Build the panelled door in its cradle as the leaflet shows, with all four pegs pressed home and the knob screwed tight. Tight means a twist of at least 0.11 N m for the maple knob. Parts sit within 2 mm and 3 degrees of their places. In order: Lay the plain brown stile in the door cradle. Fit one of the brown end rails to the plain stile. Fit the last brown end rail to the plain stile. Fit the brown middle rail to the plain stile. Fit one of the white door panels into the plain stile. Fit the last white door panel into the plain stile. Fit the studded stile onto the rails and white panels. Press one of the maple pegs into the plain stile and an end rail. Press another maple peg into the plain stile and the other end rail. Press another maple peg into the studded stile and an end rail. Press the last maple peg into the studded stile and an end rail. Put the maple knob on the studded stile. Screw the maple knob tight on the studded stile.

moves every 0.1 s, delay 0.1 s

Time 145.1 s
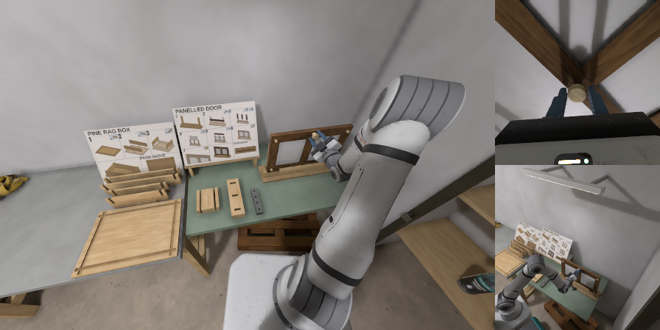C547 R583620413482501598458591492037e571536319

R500499500511499442500
R500500500511499442500
R501499500512500442500
R500500500512500443500
R499500500511500443500
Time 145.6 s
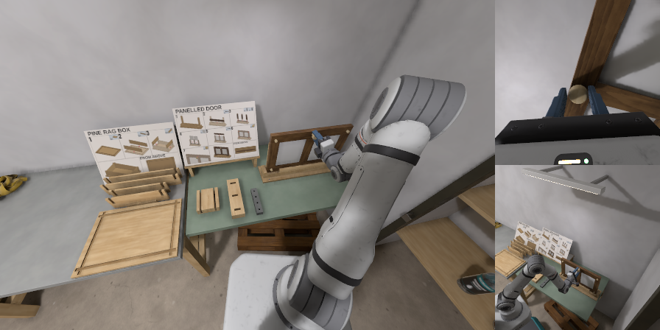C547 R583619413482500598555583510037e571537319

R500500500511500442500
R500500499511500442500
R500500500511500442500
R500500500511500443500
R500499500512500443500
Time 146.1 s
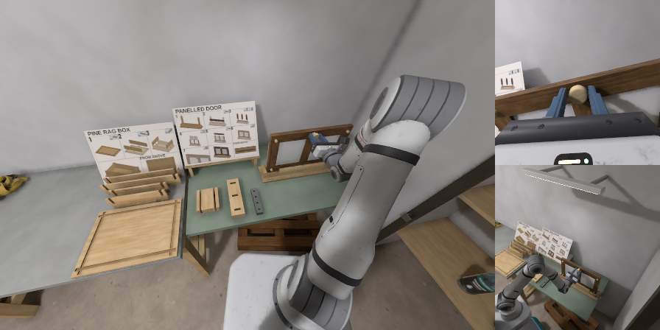C547 R583619413482501598598494518037e571536319

R500500500512500442500
R500500500511500442500
R500500500511500442500
R500499499511500443500
R500500500511500443500
